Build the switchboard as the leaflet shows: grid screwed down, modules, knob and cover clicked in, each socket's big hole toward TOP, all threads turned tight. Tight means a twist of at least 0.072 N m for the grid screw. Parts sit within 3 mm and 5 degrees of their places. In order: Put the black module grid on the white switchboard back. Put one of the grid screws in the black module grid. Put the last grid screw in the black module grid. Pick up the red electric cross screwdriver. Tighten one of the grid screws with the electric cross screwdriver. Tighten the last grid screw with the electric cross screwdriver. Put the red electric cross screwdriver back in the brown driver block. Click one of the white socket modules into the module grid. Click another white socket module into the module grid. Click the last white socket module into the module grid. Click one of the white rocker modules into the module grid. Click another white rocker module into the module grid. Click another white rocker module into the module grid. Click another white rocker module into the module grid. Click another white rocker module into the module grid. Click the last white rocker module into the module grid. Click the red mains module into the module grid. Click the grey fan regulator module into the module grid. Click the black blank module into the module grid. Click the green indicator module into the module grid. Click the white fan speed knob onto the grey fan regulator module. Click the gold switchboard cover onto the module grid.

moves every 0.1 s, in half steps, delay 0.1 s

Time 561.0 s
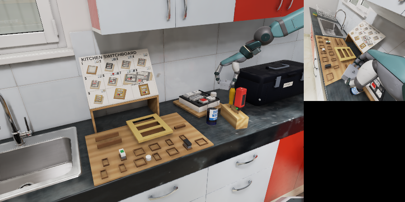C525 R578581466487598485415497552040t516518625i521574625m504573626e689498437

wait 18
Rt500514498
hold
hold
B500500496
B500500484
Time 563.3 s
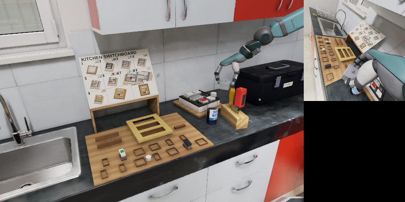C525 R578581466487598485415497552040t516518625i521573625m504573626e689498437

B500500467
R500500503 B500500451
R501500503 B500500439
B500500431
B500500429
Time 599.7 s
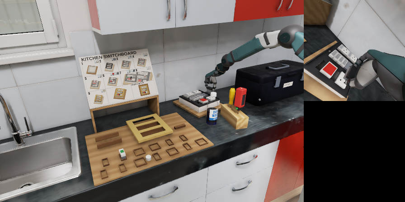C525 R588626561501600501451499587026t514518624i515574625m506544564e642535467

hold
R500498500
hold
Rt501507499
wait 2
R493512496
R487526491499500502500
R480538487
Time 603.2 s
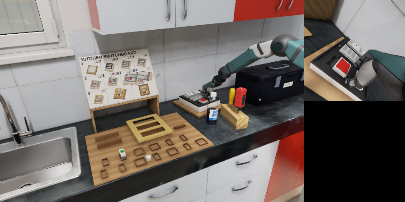C525 R583644558499600500451499587025t515519624i515573625m506545563e638544470

hold
Rt501510499i501491499
Rt500501500i500500501
Rt500498500i500502500
Rt500496500i500504500
Rt500494500i500507499m500499503
Rt500494500i500508500m500499507
Rt500494500i500507500m500498508
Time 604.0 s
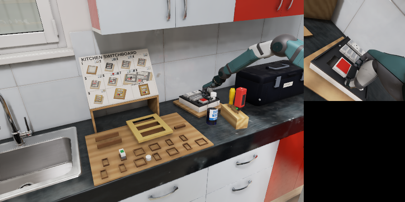C525 R583644558499600500451499587031t515515624i515577625m506545563e638544470

Rt500495500i500502500m500499507
R501502498t500496500i501500500m500500505
R500498500i500499500
R500486500
R500470500t500502500i500499500
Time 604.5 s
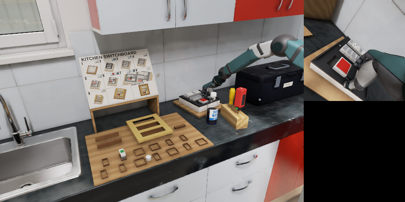C525 R583644558499600500451500587038t515510624i515582625m506543573e638544470

R504466491497500498500
R511470481490500493500t500503500
R516480472484500492500
R518488469484500492500
R515498474488500492500
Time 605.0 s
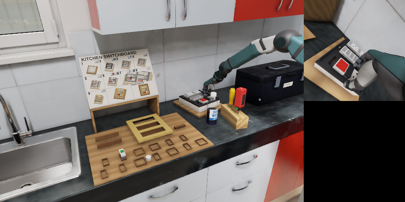C525 R585637554503600494451507587036t515512624i515581625m506544574e639539468

R506506487493500496500
R502516497
R500524500
R501528498
R501536498
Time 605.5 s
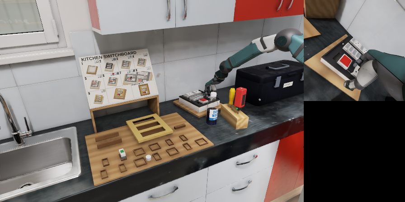C525 R587639551505599489451512587035t515512624i515580625m506544574e639538467

R502536497
R502526497i500503501
Ri500505501
Ri500505501
Ri500506501
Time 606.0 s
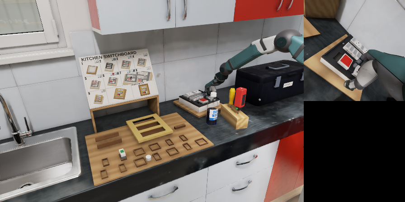C525 R587640551504599491451510587033t515513624i515578625m506544574e639539468

R504514498i500507501
R504492498
R505462496i500507501
R510430492i500503500
R521410483500500500500i500498500
R532404473503500499500i500496500
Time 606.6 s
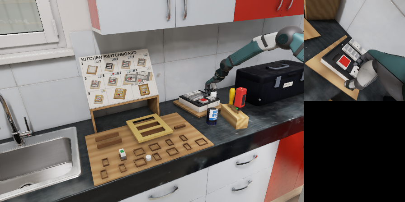C525 R588633550506599489452513587037t515513624i515585626m506544574e641534465

R537402469503500499500i500497500
R539400466503500499500
R543402464504502501500
R544404462504502501500
R549408458504502501500
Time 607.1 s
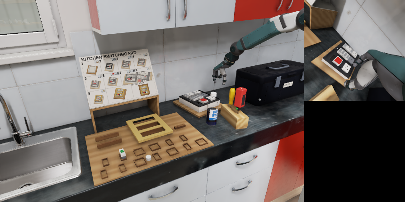C525 R598608542505600493452509587035t515512624i515582626m506544574e650515452

R554414452504502501500
R559424443506502499500
R567436436506502499500
R572450432507502500500
R572464428507502500500
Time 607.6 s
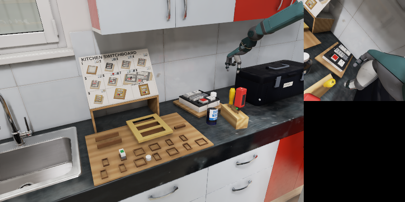C525 R612586529504600498453503588035t515512624i515581626m506544574e662500432

R565478435506502499500
R550490449506502499500
R532498471503502499500
R515502488
hold
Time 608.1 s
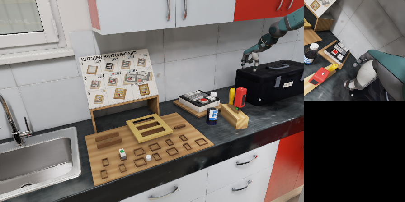C525 R626581515504600505455497589035t515512624i515581626m506544574e672494414

hold
hold
hold
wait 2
B501500500
B505500500
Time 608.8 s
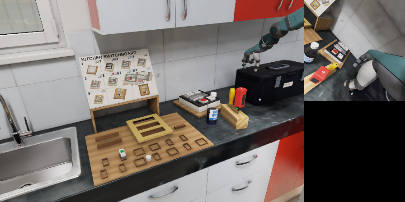C525 R627581515504600504455498589035t515512624i515581626m506544574e672494413

B511500500
B518500500
B524500500
B530500500
B535500500
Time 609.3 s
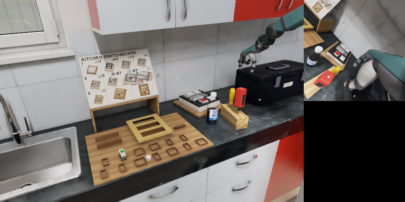C525 R619581511504600504455498589035t515512624i515581626m506544574e666494411

B541500500
B546500500
B551500500
B555500500
B559500500
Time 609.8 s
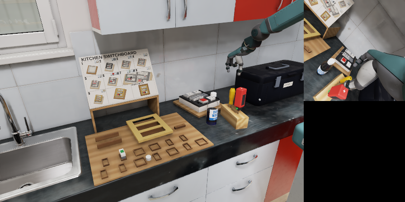C525 R598581502504600504455498589035t515512624i515581626m506544574e646494402

B563500500
B567500500
B570500500
B572500500
B573500500
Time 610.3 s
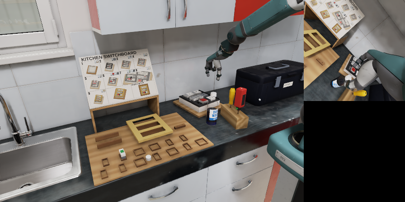C525 R566581487504600504455498589035t515512624i515581626m506544574e615494388

B574500500
B575500500
B576500500
B576500501
B576500501
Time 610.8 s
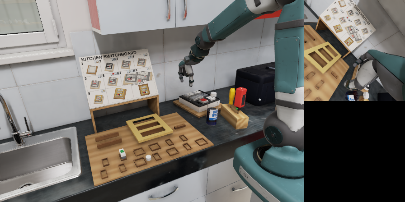C525 R530581471504600504455498589035t515512624i515581626m506544574e579494372

B575500500
B572500500
B570500500
B568500500
B565500500
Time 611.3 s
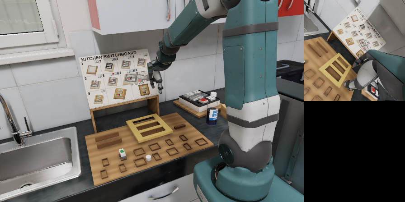C525 R495581456504600504455498589035t515512624i515581626m506544574e543494356

B561500500
B557500500
B553500500
B549500500
B543500500
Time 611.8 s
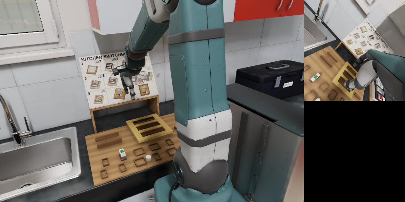C525 R467581443504600504455498589035t515512624i515581626m506544574e514494343

B538500500
B532500500
B526500500
B520500500
B515500500
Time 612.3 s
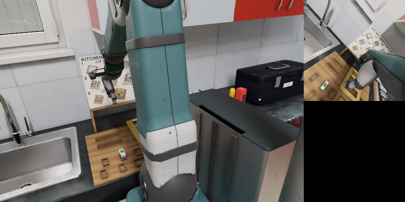C525 R450581436504600504455498589035t515512624i515581626m506544574e497494335

B509500500
hold
hold
hold
hold
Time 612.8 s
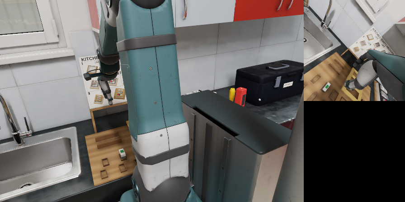C525 R448581435504600504455498589035t515512624i515581626m506544574e493494334

hold
hold
hold
R505524503500502500500
R512550508500504500500
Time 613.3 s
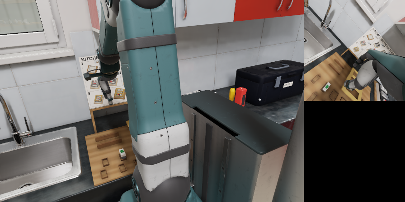C525 R448581435504600504455498589035t515512624i515581626m506544574e493494334

R520578513500506500500
R526596515500506500500
R529608514500506500500
R529610517500508500500
R529606517500508500500
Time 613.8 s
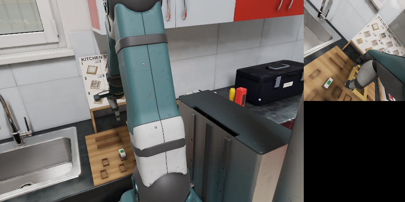C525 R454605438504600503460499592035t515512624i515581626m506544574e490496345

R529600514502506501500
R524580511503506499500
R518556509
R511528505500502500500
R504510501
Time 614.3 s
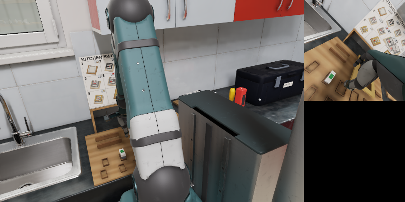C525 R459626441504600503465498594035t515512624i515581626m506544574e486503361

hold
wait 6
R497500501
hold
hold
hold
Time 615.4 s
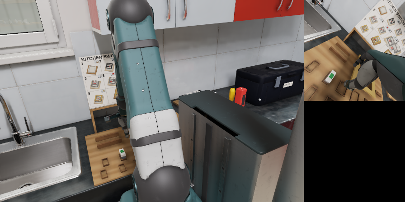C525 R459626441504600503465498594035t515512624i515581626m506544574e486504363

R493522496500498500500
R487546491
R479570488499496502500
R474580488499496502500
R477570487502496501500
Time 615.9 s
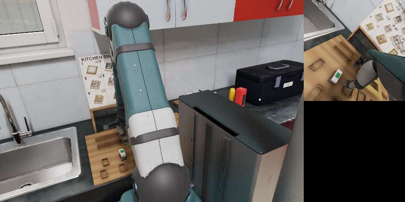C525 R456637440504600503463499593035t515512624i515581626m506544574e483508368

R482550491502496501500
R490526493
hold
hold
R500500500
hold
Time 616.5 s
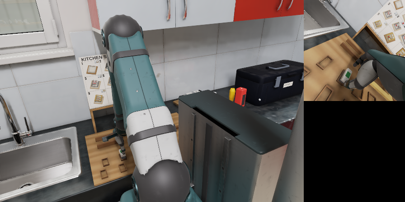C525 R453646438503600503461498592035t515512624i515581626m506544574e479514375

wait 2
R501514498
R501528498
R501534498
R501532498
R500518500
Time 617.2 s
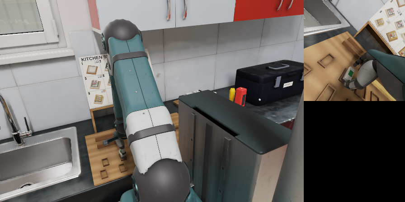C525 R453651438503600503461498592035t515512624i515581626m506544574e478517378

R500506500
hold
hold
Rt500510500i500490500
Rt500504500i500496500
Rt500503500i500497500
